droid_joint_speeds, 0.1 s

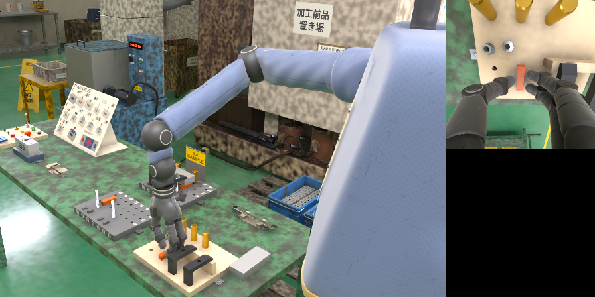R joints 84 37 -110 108 -69 -9 -1, 650 -167 36, -5 1 -100, -95 32 5, 20, tips 0 -22 176, 15 20 178, -15 21 178. Torso joints 848. Base. Camera 49 773 825, 38 -84 -38, -90 -42 4

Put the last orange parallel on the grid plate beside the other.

[-0.03, 0.00, -0.01, -0.02, 0.02, -0.03, -0.02, 0.87, 0.000, 0.000, 0.000, 0.000, 0.000, 0.000, 0.000, 0.000, 0.000, 0.001, 0.000, 0.000, 0.00]
